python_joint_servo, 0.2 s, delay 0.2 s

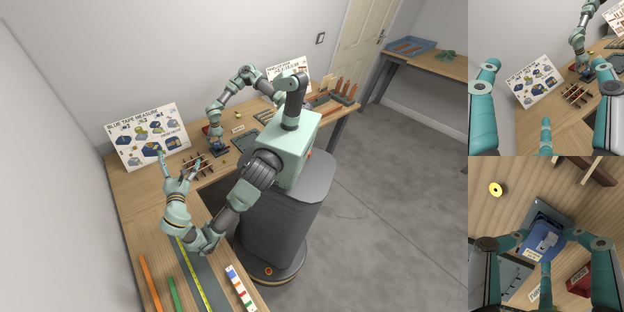R joints 103 23 -126 101 -102 68 -102, 484 -119 65, 0 0 -100, 91 -41 0, 60, tips 0 -38 146, 33 19 146, -34 19 146. L joints 21 32 58 135 -111 122 -136, 340 321 372, 66 -75 -7, -75 -66 3, 142, tips 0 82 147, 71 -41 147, -71 -41 147. Torso joints 423. Base. Camera -136 648 979, 37 -58 -73, -86 -52 -3
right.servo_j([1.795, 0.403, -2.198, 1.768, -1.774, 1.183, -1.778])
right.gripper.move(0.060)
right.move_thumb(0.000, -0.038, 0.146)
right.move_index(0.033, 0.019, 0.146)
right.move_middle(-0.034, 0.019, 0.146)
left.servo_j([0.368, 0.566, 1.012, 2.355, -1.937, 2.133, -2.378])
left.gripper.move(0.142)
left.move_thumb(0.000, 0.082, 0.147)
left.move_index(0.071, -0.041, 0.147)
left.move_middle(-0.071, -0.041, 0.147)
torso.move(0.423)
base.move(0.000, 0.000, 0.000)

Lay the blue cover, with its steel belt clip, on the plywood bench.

right.servo_j([1.784, 0.395, -2.188, 1.545, -1.670, 1.238, -2.036])
right.gripper.move(0.045)
right.move_thumb(0.000, -0.024, 0.143)
right.move_index(0.017, 0.010, 0.141)
right.move_middle(-0.016, 0.009, 0.141)
left.servo_j([0.368, 0.566, 1.011, 2.355, -1.938, 2.133, -2.378])
